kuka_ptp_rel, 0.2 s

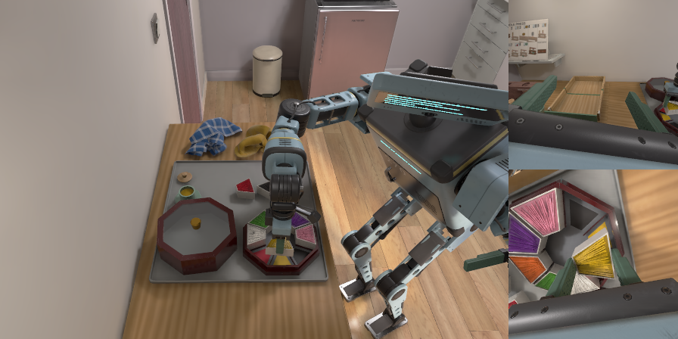R joints 130 3 -94 64 -82 90 -87, 585 16 95, 0 0 -100, 54 84 0, 56. L joints 35 63 57 129 -96 68 -7, 430 453 387, 97 -25 -7, -26 -92 -30, 110. Torso joints 324. Base. Camera 954 577 970, -34 -66 -67, -89 45 0

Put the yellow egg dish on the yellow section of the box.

R: PTP_REL {A1 -0.26, A2 -2.09, A3 0.17, A4 -2.19, A5 -0.25, A6 0.13, A7 -4.67}
R: GRIP(50.6)
